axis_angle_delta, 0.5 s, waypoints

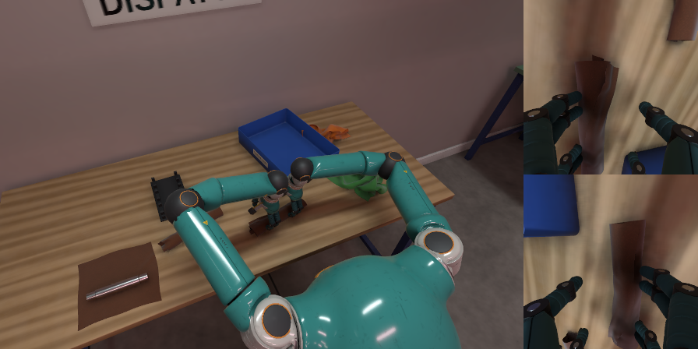R 520 -28 45, 26 6 -96, -93 -25 -27, 80, tips 0 -49 145, 12 48 146, -12 49 147. L 498 70 47, 26 7 -96, 93 25 27, 80, tips 0 49 146, 12 -48 147, -12 -48 146. Base. Camera -138 345 977, 64 -27 -72, -38 -93 1

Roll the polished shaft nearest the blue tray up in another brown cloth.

right position: 1.1 0.3 0.2; rotation: 0.30 -0.96 0.00 0.4; gripper: 8.0; thumb: 0.0 0.0 0.0; index: 0.0 0.0 0.0; middle: 0.0 0.0 0.0
left position: 1.1 0.3 0.3; gripper: 8.0; thumb: 0.0 0.0 0.0; index: 0.0 0.0 0.0; middle: 0.0 0.0 0.0
